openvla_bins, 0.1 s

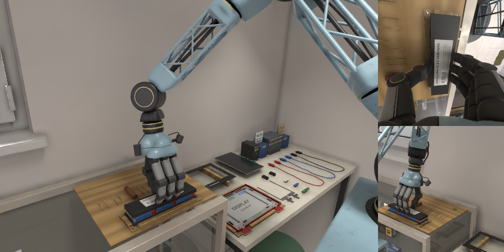R -83 190 738, 10 99 14, 62 4 -78, 43, tips 0 -35 175, 30 32 178, 0 32 178, -30 32 178. Camera 465, 1 -95 -31

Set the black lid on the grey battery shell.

128 129 128 128 128 128 48 128 128 128 128 128 128 128 128 128 128 128 128
